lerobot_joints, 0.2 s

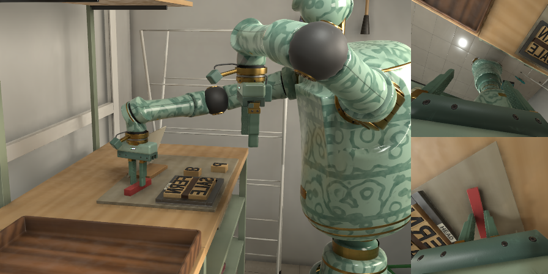R joints 82 20 -75 62 106 -109 12, 614 -161 37, 1 -1 -100, 89 -45 1, 21. L joints 133 51 -97 135 -97 108 -133, 333 185 254, 0 0 -100, 0 -100 0, 110. Torso joints 279. Camera 485 1246 494, -5 -97 -22, -100 5 0
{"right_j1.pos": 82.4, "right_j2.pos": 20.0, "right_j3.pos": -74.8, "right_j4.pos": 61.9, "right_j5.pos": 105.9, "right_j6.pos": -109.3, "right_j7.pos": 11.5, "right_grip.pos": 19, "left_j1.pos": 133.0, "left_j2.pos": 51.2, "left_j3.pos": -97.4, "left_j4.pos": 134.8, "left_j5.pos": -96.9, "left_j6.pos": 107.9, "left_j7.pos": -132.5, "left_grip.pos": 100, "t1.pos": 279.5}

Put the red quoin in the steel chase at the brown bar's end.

{"right_j1.pos": 83.1, "right_j2.pos": 20.1, "right_j3.pos": -74.8, "right_j4.pos": 62.1, "right_j5.pos": 106.8, "right_j6.pos": -110.2, "right_j7.pos": 12.1, "right_grip.pos": 9, "left_j1.pos": 133.0, "left_j2.pos": 51.2, "left_j3.pos": -97.4, "left_j4.pos": 134.8, "left_j5.pos": -96.8, "left_j6.pos": 107.9, "left_j7.pos": -132.5, "left_grip.pos": 100, "t1.pos": 279.5}
